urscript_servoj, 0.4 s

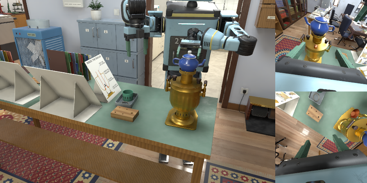R joints 113 25 -81 41 88 -107 -15, 614 -301 1197, 0 2 -100, -53 85 1, 76. L joints 91 10 -89 131 13 -109 -88, 406 -38 1136, 91 -20 -37, -21 -98 0, 102. Torso joints 503. Base. Camera 1571 -185 1458, -89 -11 -44, -12 99 0
servoj([1.9714, 0.4277, -1.4116, 0.7238, 1.5285, -1.8681, -0.2560]) # right
rq_move(80) # right
servoj([1.5871, 0.1832, -1.5609, 2.2860, 0.2193, -1.8951, -1.5445]) # left
rq_move(19) # left
set_torso([0.503])
set_base([0.000, 0.000, 0.0000])

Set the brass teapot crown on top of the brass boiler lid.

servoj([1.9712, 0.4281, -1.4121, 0.7257, 1.5275, -1.8677, -0.2542]) # right
servoj([1.5875, 0.1710, -1.5586, 2.2952, 0.2235, -1.9186, -1.5405]) # left
set_base([0.000, 0.000, -0.0003])
